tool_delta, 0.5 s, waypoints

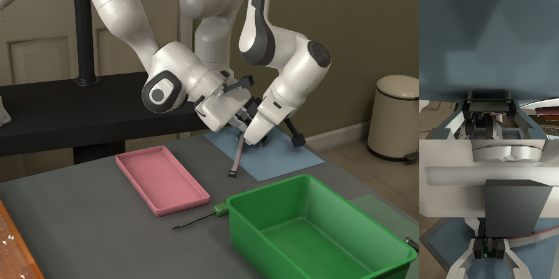R 115 762 1511, 76 56 -34, -41 0 -91, 19. L 138 780 1485, -45 87 21, -41 0 -91, 44. Camera 799, 2 47 88, 100 -3 0

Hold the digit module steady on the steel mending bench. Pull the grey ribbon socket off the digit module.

R499501502499500501481 L500500500500500500490
